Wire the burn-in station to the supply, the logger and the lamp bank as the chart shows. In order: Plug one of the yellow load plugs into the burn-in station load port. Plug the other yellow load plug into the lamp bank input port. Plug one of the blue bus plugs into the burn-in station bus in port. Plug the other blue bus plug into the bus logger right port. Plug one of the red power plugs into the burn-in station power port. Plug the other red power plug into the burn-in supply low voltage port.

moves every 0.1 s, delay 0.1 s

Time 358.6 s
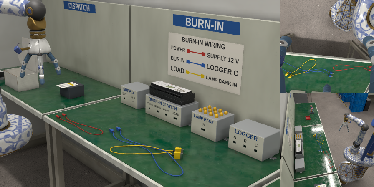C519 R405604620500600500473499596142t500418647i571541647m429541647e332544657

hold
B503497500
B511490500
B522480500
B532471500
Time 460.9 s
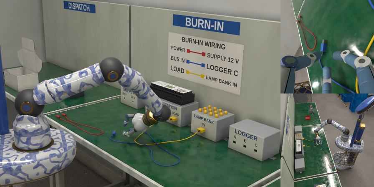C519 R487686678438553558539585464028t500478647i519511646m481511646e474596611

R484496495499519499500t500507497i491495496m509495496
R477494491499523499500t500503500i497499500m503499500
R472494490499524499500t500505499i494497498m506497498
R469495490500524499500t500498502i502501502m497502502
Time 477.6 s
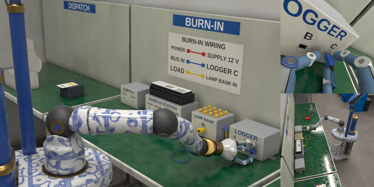C519 R617688622594522527530489405030t500476648i518511647m479512647e520626549

R490501489500484503500m499500501
R491501489499485501500m499501500
R496502492495488495500m499501500
R500502495491491489500
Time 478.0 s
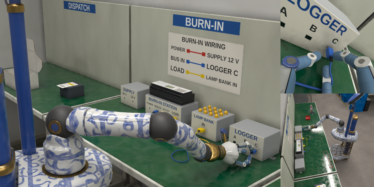C519 R613689618584525548552490415026t500478647i519511647m482509647e518625537

R501503495490492486500m497503501
R502503494490492485500m497504501
R502502494490492485500
R502502495490493485500m496506501
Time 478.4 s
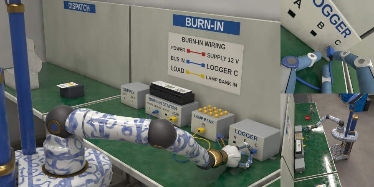C519 R613689617581517556558469425025t500478647i519511647m483507646e517629534

R502501495490493485500
R502502495491494488500m495507501
R502501495495496493500m494508502
Rm493509502
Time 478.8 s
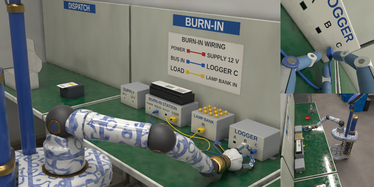C519 R613690617578510562557448437024t500478647i518511647m484507646e517633534

Rm493509502
Rm493509502
Rm493509502
R501500496t500506500i496497500m501502502
Rm502500501
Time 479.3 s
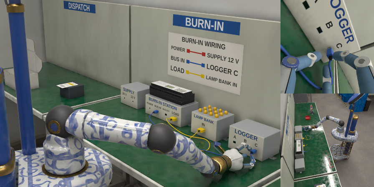C519 R614690617577510563558446439025t500479647i518511647m484509646e517633534

R502499497t500506500i495497500m503499501
R502498498t500506499i495497499m504499500
R502498499t500506500i495497500m504499501
R502498500t500506500i495498500m505500501
